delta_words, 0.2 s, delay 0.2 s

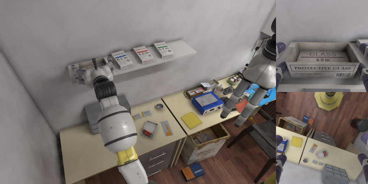R 457 555 488, 0 100 0, -71 0 -71, 202, tips 29 -117 235, 29 116 235, -29 116 235, -29 -116 235. L -272 650 850, -38 28 88, 92 0 39, 192, tips 30 109 234, 29 -108 235, -29 -109 234, -29 109 234. Camera 1345, 0 71 70, 100 -1 0

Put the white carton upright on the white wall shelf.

R right 0 L right 1 up 2 near 3 open 1t499500500i500500500m500500500r500500500
